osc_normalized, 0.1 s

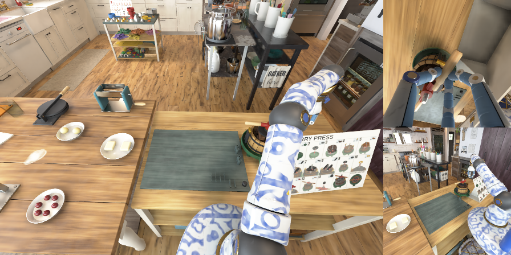R 571 -342 237, -1 0 -100, -99 14 1, 8, tips 0 -20 146, 6 6 142, -4 6 143. Base. Camera 20 152 796, 68 1 -74, 2 -100 0

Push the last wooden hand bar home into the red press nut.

[0.005, 0.003, -0.057, 0.000, 0.000, 0.000, 0.70, 0.000, 0.000, 0.000, 0.000, 0.000, 0.000, 0.000, 0.000, 0.000, 0.000, 0.000, 0.000]
